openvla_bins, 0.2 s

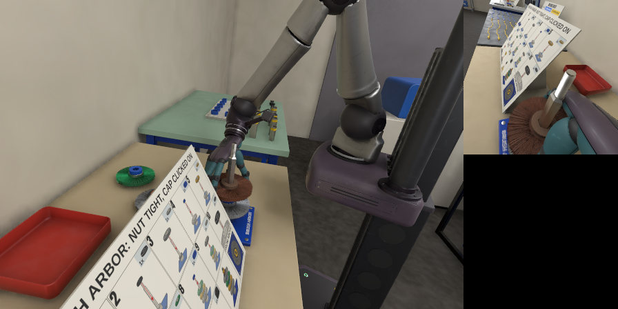R 0 87 682, 16 98 14, -70 22 -68, 96, tips 15 -13 121, 22 118 117, 4 118 119, -13 114 117, -29 109 99. Base. Camera 478, 11 -90 -41

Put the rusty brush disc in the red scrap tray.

131 108 119 128 128 128 255 127 127 128 127 127 129 129 127 128 128 128 128 128 128 128 128 128 128
